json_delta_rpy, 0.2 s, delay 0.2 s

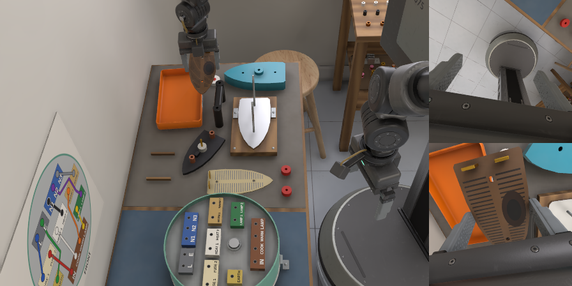R 545 -451 890, 0 0 -100, -97 26 1, 84. L 347 202 1052, 0 0 -100, 0 -100 0, 110. Base. Camera 712 675 1930, -9 -62 -78, -96 27 -10

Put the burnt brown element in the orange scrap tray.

{"right": {"position": {"x": 24.7, "y": -7.1, "z": -11.2}, "grip": 0.61}}
